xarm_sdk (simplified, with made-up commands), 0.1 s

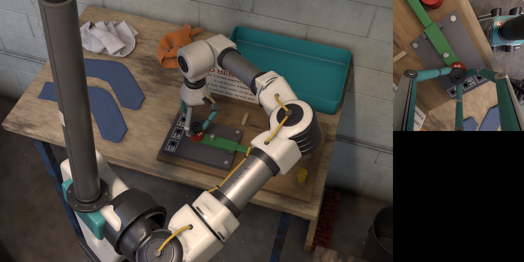R 441 150 95, -1 0 -100, -84 54 1, 32, tips 0 -24 198, 14 14 198, -19 13 199. Camera -170 -567 1330, 39 46 -80, 75 -66 -1
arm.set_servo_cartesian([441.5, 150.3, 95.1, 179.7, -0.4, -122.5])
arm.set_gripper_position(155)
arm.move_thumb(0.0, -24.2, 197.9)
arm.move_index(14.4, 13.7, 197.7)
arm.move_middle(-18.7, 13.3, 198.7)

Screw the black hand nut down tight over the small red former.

arm.set_servo_cartesian([442.4, 150.3, 95.4, 179.6, -0.4, -123.5])
arm.set_gripper_position(82)
arm.move_thumb(0.0, 6.7, 186.9)
arm.move_index(-20.6, -7.3, 179.7)
arm.move_middle(14.3, -22.7, 177.7)
